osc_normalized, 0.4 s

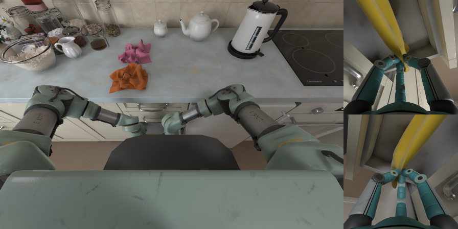R 386 1 613, 14 0 -99, 99 0 14, 0, tips 0 -8 148, 6 5 149, -4 5 148. L 386 194 613, 14 0 -99, -99 0 -14, 0, tips 0 10 148, 5 -6 148, -5 -5 147. Base. Head 0 60. Camera 93 1 1384, 50 0 -87, 0 -100 0

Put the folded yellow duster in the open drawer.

[-0.146, 0.001, -0.118, -0.004, 0.103, 0.001, 0.18, 0.000, 0.000, 0.000, 0.000, 0.000, 0.000, 0.000, 0.000, 0.000, -0.145, 0.002, -0.123, -0.001, 0.099, 0.000, 0.26, 0.000, 0.000, 0.000, 0.000, 0.000, 0.000, 0.000, 0.000, 0.000, 0.000, 0.000, 0.000, 0.000, 0.000]
